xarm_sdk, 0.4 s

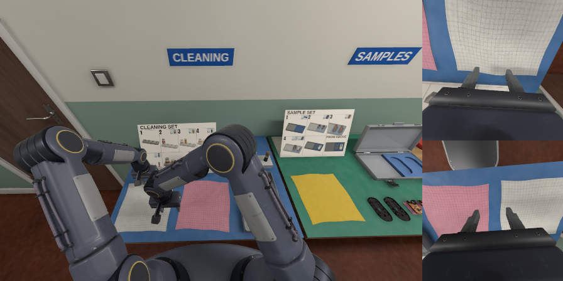R 322 169 113, 1 0 -100, -2 100 -1, 60. L 484 308 62, 1 0 -100, 0 100 0, 60. Base. Camera 54 1 805, 70 -2 -71, -2 -100 0
right.set_servo_cartesian([322.4, 169.1, 113.2, -179.7, 0.8, -179.0])
right.set_gripper_position(466)
left.set_servo_cartesian([484.2, 307.9, 62.3, -179.7, 0.6, -179.7])
left.set_gripper_position(461)
base.move(0.0, 0.0, 0.0)

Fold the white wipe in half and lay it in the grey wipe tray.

right.set_servo_cartesian([306.5, 264.5, 80.9, -180.1, 0.5, -178.8])
left.set_servo_cartesian([489.5, 326.7, 61.2, -180.0, -0.1, -178.7])
